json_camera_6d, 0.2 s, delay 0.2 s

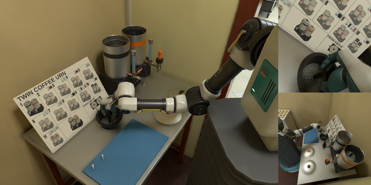R -153 115 1073, 0 77 64, -82 -37 43, 32, tips 15 23 124, 24 70 125, 6 70 125, -10 40 66, -21 39 59. Base. Camera 833, 1 -77 -64
{"arm": {"position": [-0.153, 0.115, 1.073], "rotation": [-0.568, 0.524, -0.634, -0.823, -0.366, 0.435], "gripper": 0.032, "thumb": [0.015, 0.023, 0.124], "index": [0.024, 0.070, 0.125], "middle": [0.006, 0.070, 0.125], "ring": [-0.010, 0.040, 0.066], "little": [-0.021, 0.039, 0.059]}, "base": [0.000, 0.000, 0.000]}

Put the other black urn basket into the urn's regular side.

{"arm": {"position": [-0.153, 0.116, 1.074], "rotation": [-0.569, 0.524, -0.634, -0.822, -0.369, 0.433], "gripper": 0.027, "thumb": [0.015, 0.027, 0.124], "index": [0.024, 0.065, 0.125], "middle": [0.006, 0.066, 0.125], "ring": [-0.010, 0.040, 0.066], "little": [-0.021, 0.039, 0.059]}, "base": [0.000, 0.000, 0.000]}
